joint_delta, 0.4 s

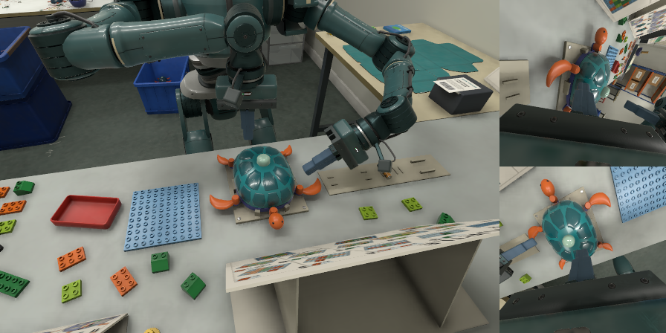R joints 97 22 -86 98 -83 95 -86, 430 -36 960, 1 1 -100, -28 -96 -1, 0. L joints 62 44 -68 87 120 -63 22, 492 90 874, -7 -81 -58, -5 -58 82, 0. Torso joints 326. Base. Camera 874 -155 1316, -68 19 -71, 28 96 -2

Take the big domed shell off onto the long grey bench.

R486466493458484490422542 B500500500
